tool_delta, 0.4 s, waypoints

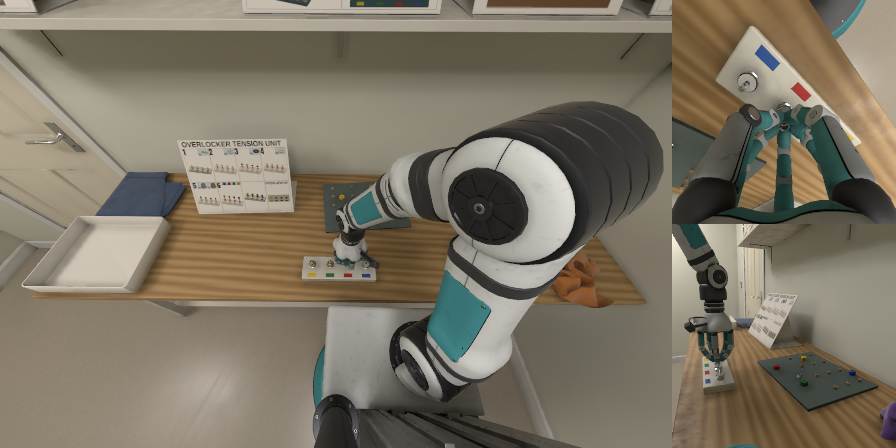R 44 707 335, 0 100 0, -98 0 19, 11, tips 0 -14 146, 13 -4 146, 9 11 146, -8 11 146, -13 -4 146. Camera 782, 0 82 57, 100 0 0

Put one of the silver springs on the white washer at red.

R500500515500500500489t500504498i493503496m497495497r503495497l506502497
